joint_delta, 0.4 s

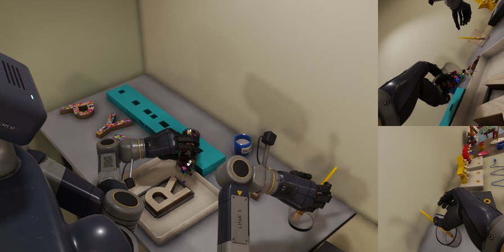R joints 35 56 -61 96 -11 -93 135, 644 -274 183, 88 5 -47, 4 -100 -4, 32, tips 15 23 124, 21 71 125, 4 70 125, -12 71 122, -28 73 109. L joints -57 70 112 109 25 -89 -128, 559 104 103, 80 -17 -57, -36 62 -70, 51, tips 15 -13 125, 23 -78 125, 6 -80 125, -10 -43 56, -22 -42 51. Torso joints 461. Base. Camera -89 -632 926, 53 60 -59, 73 -68 -2

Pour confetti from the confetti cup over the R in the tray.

R499500499498499501501501t500500500i500500500m500499500r500500500l500500500 L515468484474539508451485t499487498i499506499m500506499r500500500l500500500 B500500500
